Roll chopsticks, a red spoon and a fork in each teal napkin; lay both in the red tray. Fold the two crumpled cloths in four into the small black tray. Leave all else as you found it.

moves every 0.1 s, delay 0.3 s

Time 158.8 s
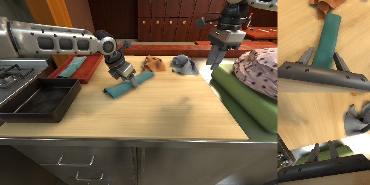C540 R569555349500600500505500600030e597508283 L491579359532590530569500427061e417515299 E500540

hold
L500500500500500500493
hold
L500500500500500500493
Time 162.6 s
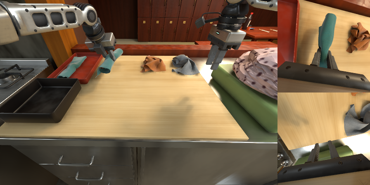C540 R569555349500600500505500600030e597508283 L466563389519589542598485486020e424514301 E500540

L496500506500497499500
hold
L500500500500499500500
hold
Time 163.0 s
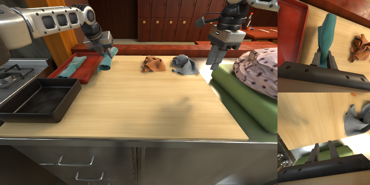C540 R569555349500600500505500600030e597508283 L462564393518589543598483494020e427517302 E500540

hold
hold
hold
hold
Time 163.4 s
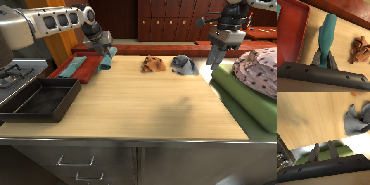C540 R569555349500600500505500600030e597508283 L462564394518589543598483495020e427517302 E500540

hold
L499500500
L496501501500500499500
L491503502500500498500
L485505503500500496500
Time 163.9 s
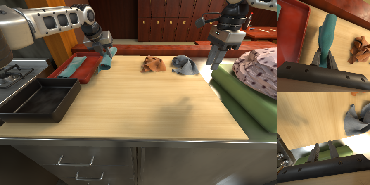C540 R569555349500600500505500600030e597508283 L462564394518589543598483495020e427517302 E500540

L481505503500500495500
L479504502500500495500
L480504501500500495500
L480503501500500495500
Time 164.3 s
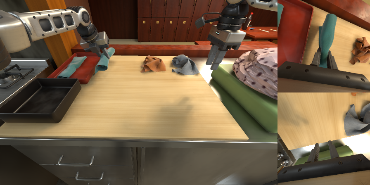C540 R569555349500600500505500600030e597508283 L456566395522588543597478495020e424519302 E500540

L479502501500500495500
L479502501
L479502501500500498500
L480503500
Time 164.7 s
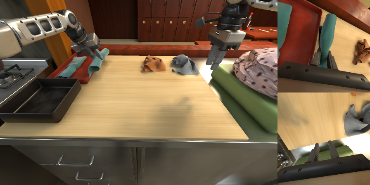C540 R569555349500600500505500600030e597508283 L448567395529586543595471495020e419523301 E500540

L480504500500500501500
L481505501
L483506501500500502500
L484508501500500503500
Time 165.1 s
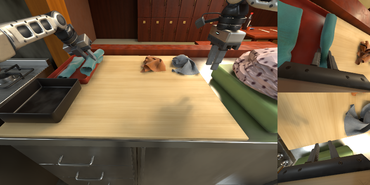C540 R569555349500600500505500600030e597508283 L438569396529586543595470495020e416525301 E500540

L485509500500500504500
L489510500500500506500
L491510500500500507500
L494509501500500508500e502496499
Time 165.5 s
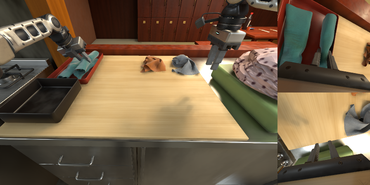C540 R569555349500600500505500600030e597508283 L432572396526587543596473495020e416527301 E500540

L495508500500500509500
L497506500501500509500
L498505500500500507500
hold
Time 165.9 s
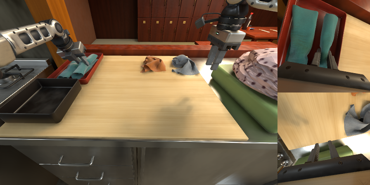C540 R569555349500600500505500600030e597508283 L429576396516589543599485495020e416526301 E500540

L500500500500500501500
hold
L499500500
hold
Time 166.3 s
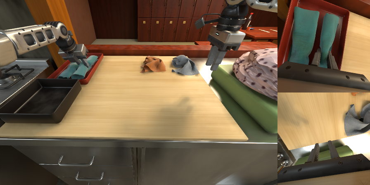C540 R569555349500600500505500600030e597508283 L428577396510590543599491495020e417526301 E500540

hold
hold
L500500500500500500518
hold
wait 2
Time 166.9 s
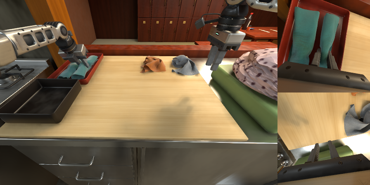C540 R569555349500600500505500600030e597508283 L428577396510590543599491495021e416526301 E500540

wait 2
L500496499
L500491498500500501500
L500484496
L501480494500500502500
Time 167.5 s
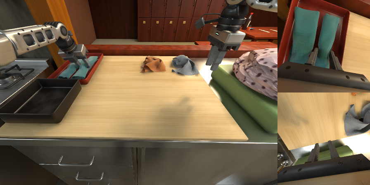C540 R569555349500600500505500600030e597508283 L428577396510590543599491495038e416525301 E500540

L500478493500500502500
L502479492499500502500
L510479491498500503500
L520478489497500503500
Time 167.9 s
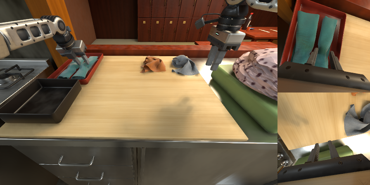C540 R569555349500600500505500600030e597508283 L428570395508590544600494495038e413520299 E500540

L531478488495500503500e516481500
L537479487494500503500
L539482487495500502500
L537485488496500501500
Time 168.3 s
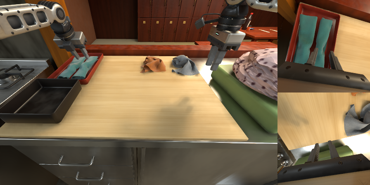C540 R569555349500600500505500600030e597508283 L436559389504592539600498495038e416513298 E500540

L537488489497500500500
L539490490498500500500
L542491490e521490501
L543491490499500500500e524490501
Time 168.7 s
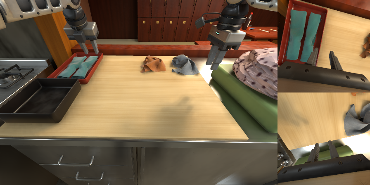C540 R569555349500600500505500600030e597508283 L452552384502594534600500495038e424508299 E500540

L543492490498500500500
L541492491
L536494492
L531495494
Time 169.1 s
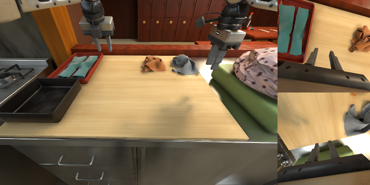C540 R569555349500600500505500600030e597508283 L470548379501595532600500495038e434504299 E500540

L522497495
L514499497499500500500
L507499499
hold
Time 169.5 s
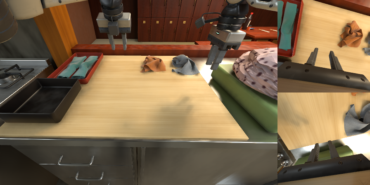C540 R569555349500600500505500600030e597508283 L483546376501595532600500495038e443504299 E500540

hold
hold
R498500502500502501520 L498500498501502500512
R495500505500504503500 L496499496502504500500
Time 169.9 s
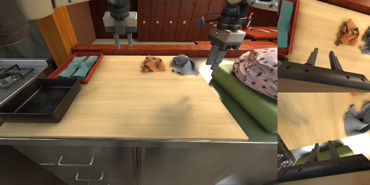C540 R569555349500600500505500600030e597508283 L485546375501595531600500495038e445504299 E500540

R490501508500506505500 L493498493503508500500e476490494
R487501511501508506500 L491499489503511499500e470489492
R484501515501511508500 L488499486504513499500
R482501517502512509500 L487499484505515499500
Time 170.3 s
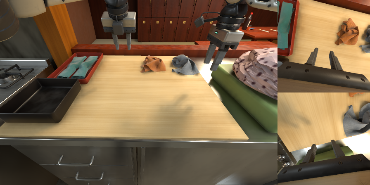C540 R566555351495600500512501599050e596509284 L483546373504594534599500486045e439502298 E500540

R481501518502513509500 L487498483505516498500
R482501518503513509500 L488498482505517498500
R482502518503512508500 L489499483505516498500
R484502517503511508500 L491499483505516498500
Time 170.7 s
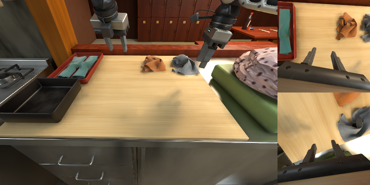C540 R559555359483598505530501595050e592511288 L478545366515591538594500465050e422499294 E500540

R485503516503511507500 L493499484505515497500
R487504516503510506500 L494500485505514497500e474506487
R487505516503510506500 L494501485504515497500e476507487
R487507516504510506500 L494500484504516496500
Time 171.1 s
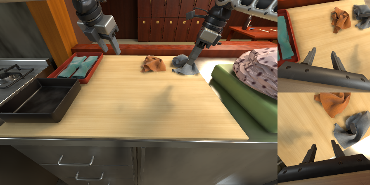C540 R553556365474596512544501590050e589513291 L474544360526588541584500446050e407501288 E500540

R487509516504510506500 L494500484504516496500
R487510516504510506500e497503503 L495500484504516495500
R488511516504510505500 L495501484504515495500
R489512515504510504500 L496501484504515495500
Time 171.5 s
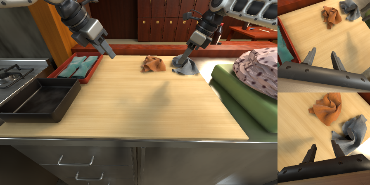C540 R547559372468593521557501582050e587516293 L471544353540583539570500428050e397506283 E500540

R489513514504509504500 L496500485503515495500
R490512514504507504500 L497500486503514495500
R491512513502506503500 L497500487503512495500
R492512512502505501500 L498500488502511495500
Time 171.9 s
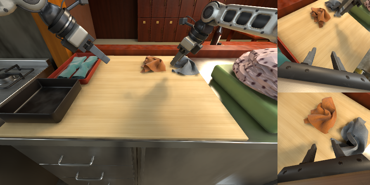C540 R542565379466589531568500573050e586518294 L469545347554577533551500414050e389513279 E500540

R492513510 L499500490502510495500
R493513508500501500500 L500501491502509496500
R494514508500501501500 L500500491501508496500
R494516507 L500500491501507495500
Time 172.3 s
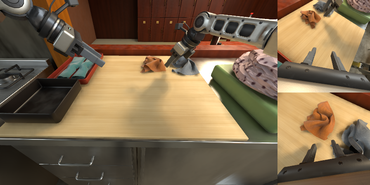C540 R539570384466587536573500568050e582522296 L468545341565572525536500407050e384518275 E500540

R495516507500501500500 L499500493501507495500
R495514506 L500500494501506496500
R496511505 L500500496501504497500
R498507503 L500501497500503498500
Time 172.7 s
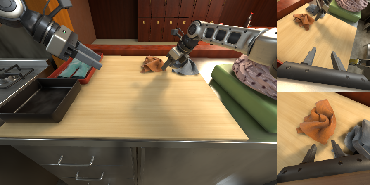C540 R536577388466587536574501567050e577526299 L468545338573566518524500403050e382522274 E500540

R499503501 L500500498
hold
R499502500500500500500
hold
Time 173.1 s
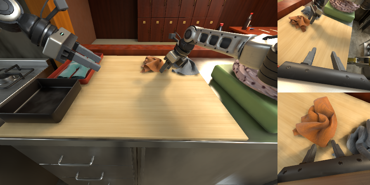C540 R535579389467587537574500567050e575528300 L468545336575564516521500402050e381523273 E500540

hold
R499502500500500500493
hold
R500502500500500500493
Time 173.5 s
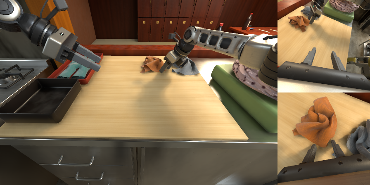C540 R535579389467587537574500567050e575528300 L468545336575564516521500402050e381523273 E500540

hold
R500502501500500500493
hold
R500502500500500500493
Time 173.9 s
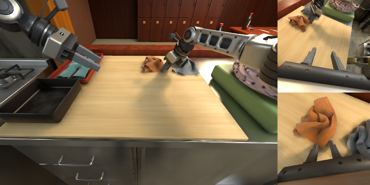C540 R535579389467587537574500567029e575528300 L468545336575564516521500402050e381523273 E500540

hold
R500502500500500500493
hold
R500502500499500500494
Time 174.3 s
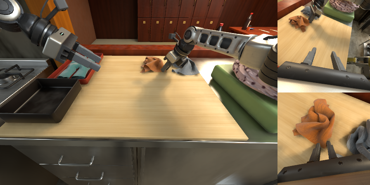C540 R535579389467587537574500567015e575528300 L468545336575564516521500402050e381523273 E500540

hold
R500502500500500500497
hold
R499502500500500500497
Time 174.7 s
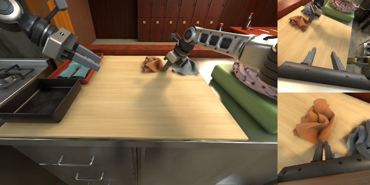C540 R535579389467587537575500567002e575528300 L468545336575564516521500402050e381523273 E500540

hold
hold
R499502500499499500504
hold
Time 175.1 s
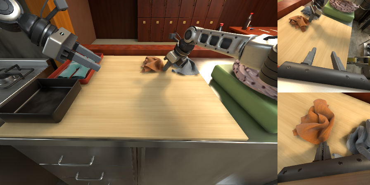C540 R535579389467586537575500567002e575528300 L468545336575564516521500402050e381523273 E500540

R499502500500500500500
hold
hold
hold
R498497499
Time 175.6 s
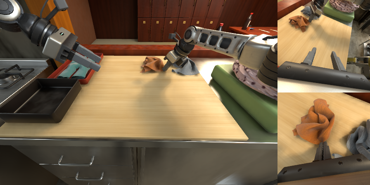C540 R535579389466587537574500567002e575528300 L468545336575564516521500402050e381523273 E500540

R496492497
R495482495e503486497
R494475493 Le500497499
R493471492501500501500
R493470491
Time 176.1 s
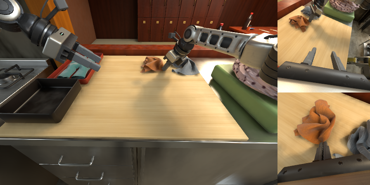C540 R534576388466587537574500567002e576525299 L468545336575564516521500402050e381523273 E500540

R493469490501499501500
R491468489501499502500
R490467487502499502500
R490465484503498503500e511481490
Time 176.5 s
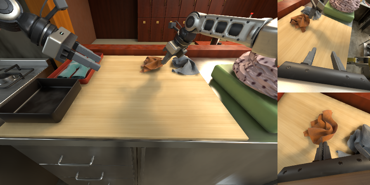C540 R531563384465586538574500567002e579518297 L468545336575564516521500402050e381522273 E500540

R490463482504497504500e513481488
R490462481504497504500e513483488
R490461481504497505500e513485488
R491461480504497505500e512486488
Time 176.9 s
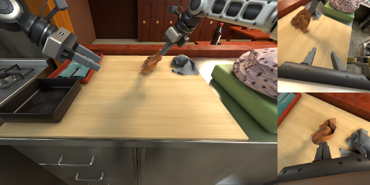C540 R526547377461582541572500569002e583510292 L468545336575564516521500402050e381522273 E500540

R492464480504497505500e512488487
R493465480504497504500
R494465480504497504500
R495466479504497505500
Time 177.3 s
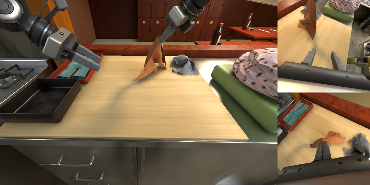C540 R523533370455577544570500572002e589504287 L468545336575564516521500402050e381522273 E500540

R495465477504498505500
R496464476504498505500e510489485
R496463475504498505500e510489484
R496463475504497506500e510491486
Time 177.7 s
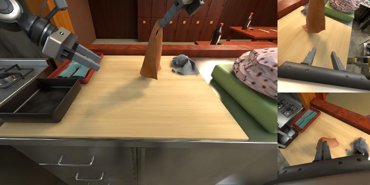C540 R520518361448571547567500574002e593500282 L468545336575564516521500402050e381522273 E500540

R496464475504497506500e509492487
R496466475504498505500
R496469477504498505500
R497472479503498504500
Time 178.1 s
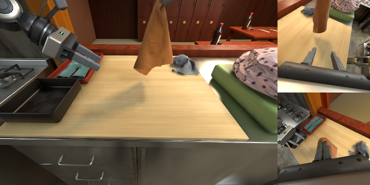C540 R518502350441564550564500576002e597496275 L468545336575564516521500402050e381522273 E500540

R498476482503498504500
R498480485503499503500
R499486490502499502500
R499491494501499502500
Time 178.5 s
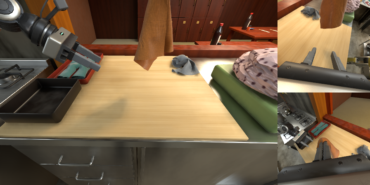C540 R516488340435556551562500578002e599494271 L468545336575564516521500402050e381522273 E500540

hold
R500499499
hold
hold
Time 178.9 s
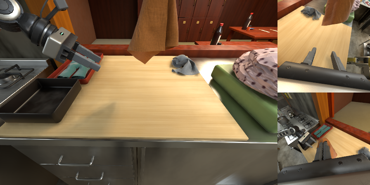C540 R516484337433553552561500579002e600493270 L468545336575564516521500402050e381522273 E500540

hold
hold
hold
hold
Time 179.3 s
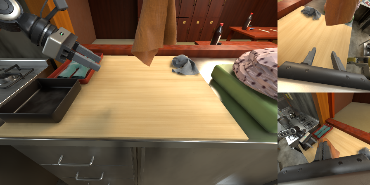C540 R516484336433553552561500579002e600493270 L468545336575564516521500402050e381522273 E500540

hold
hold
hold
hold
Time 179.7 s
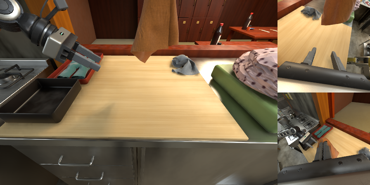C540 R516484337433553552561500579002e600493270 L468545336575564516521500402050e381522273 E500540

hold
hold
hold
hold
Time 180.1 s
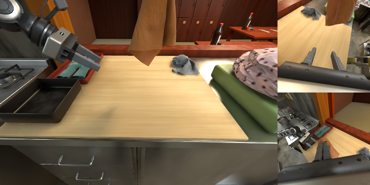C540 R516484337433553552561500579002e600493270 L468545336575564516521500402050e381522273 E500540

hold
hold
hold
hold
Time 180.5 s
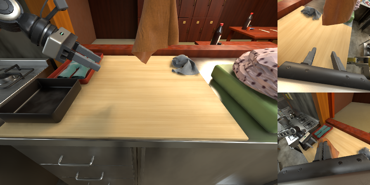C540 R516484337433553552561500579002e600493270 L468545336575564516521500402050e381522273 E500540

hold
hold
hold
hold
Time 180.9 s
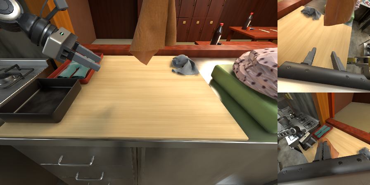C540 R516484337433553552561500579002e600493270 L468545336575564516521500402050e381522273 E500540

hold
hold
hold
hold
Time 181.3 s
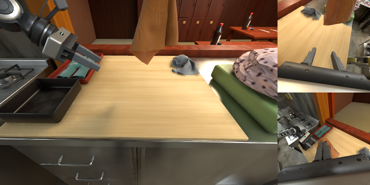C540 R516484337433553552561500579002e600493270 L468545336575564516521500402050e381522273 E500540

hold
hold
hold
hold
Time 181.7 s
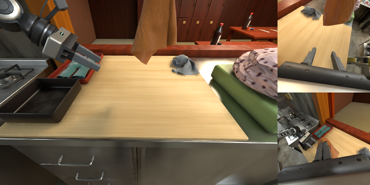C540 R516484337433553552561500579002e600493270 L468545336575564516521500402050e381522273 E500540

hold
hold
hold
hold
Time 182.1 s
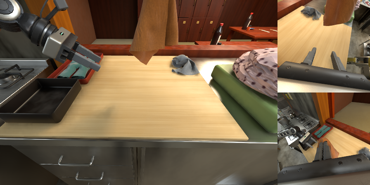C540 R516484337433553552561500579002e600493270 L468545336575564516521500402050e381522273 E500540

hold
hold
hold
hold
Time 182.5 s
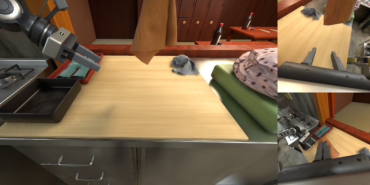C540 R516484337433553552561500579002e600493270 L468545336575564516521500402050e381522273 E500540

hold
hold
hold
hold
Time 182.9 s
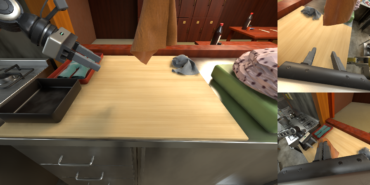C540 R516484337433553552561500579002e600493270 L468545336575564516521500402050e381522273 E500540

R500500501500502500500 L500500499501499500493
R499501503500503500500 L500499498501499499500
R498501504500505499500e496493496 L500498497501498497500
R498501506500508499500 L500498497501497496497
R497502508500511500500 L499498495501495495500
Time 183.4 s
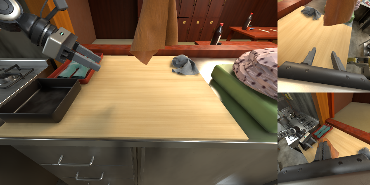C540 R516484337434553553563500578002e600493270 L468545336575564517522500402043e381522272 E500540

R496503509499513500500 L499497494501495494500
R496503510499514499500 L500497493502494494500
R496503511499515499500 L500496493502494494500
R496503512500516499500 L500496493502494493500
